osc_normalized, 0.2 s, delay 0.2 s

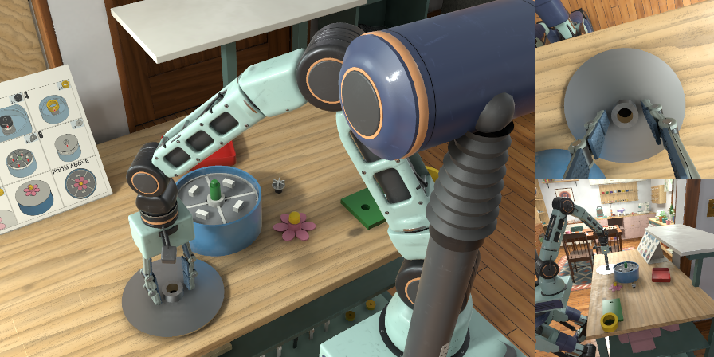R 371 307 35, 0 0 -100, 0 100 0, 55. Camera -370 543 932, 65 -40 -64, -53 -85 -1

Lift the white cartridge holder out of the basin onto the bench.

[0.000, 0.000, 0.104, 0.000, 0.000, 0.000, 0.20]
